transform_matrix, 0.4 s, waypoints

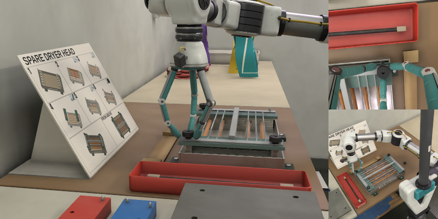R 534 212 68, 0 0 -100, 84 -55 0, 33, tips 0 -23 199, 20 11 199, -20 12 199. Camera 368 1149 325, 22 -95 -21, -97 -23 0
matrix: 0.547 0.837 0.002 0.534 0.837 -0.547 -0.002 0.212 -0.001 0.003 -1.000 0.068; gripper: 0.033; thumb: 0.000 -0.023 0.199; index: 0.020 0.011 0.199; middle: -0.020 0.012 0.199

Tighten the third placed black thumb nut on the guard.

matrix: -0.516 0.856 0.001 0.535 0.856 0.516 0.003 0.213 0.002 0.003 -1.000 0.068; index: 0.019 0.011 0.199
